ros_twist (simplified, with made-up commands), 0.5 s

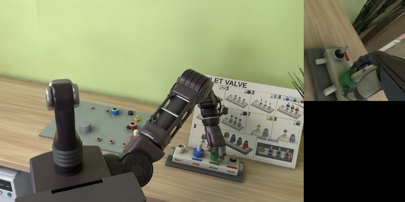R 258 -562 60, 0 0 -100, -100 6 0, 38, tips 14 14 104, 20 65 105, 6 65 106, -8 36 47, -18 35 43. Base. Camera -581 62 877, 79 -33 -51, -36 -93 5

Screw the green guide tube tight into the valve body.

twist: {linear: {x: -0.001, y: -0.001, z: 0.000}, angular: {x: 0.01, y: 0.00, z: 1.88}}
gripper: {position: 0.047}
thumb: {thumb_x: -0.002, thumb_y: -0.006, thumb_z: 0.000}
index: {index_x: 0.000, index_y: 0.007, index_z: 0.000}
middle: {middle_x: 0.000, middle_y: 0.008, middle_z: 0.000}
ring: {ring_x: 0.000, ring_y: -0.003, ring_z: 0.009}
little: {little_x: 0.000, little_y: -0.003, little_z: 0.011}
cmd_vel: {linear: {x: 0.000, y: 0.000}, angular: {z: 0.000}}
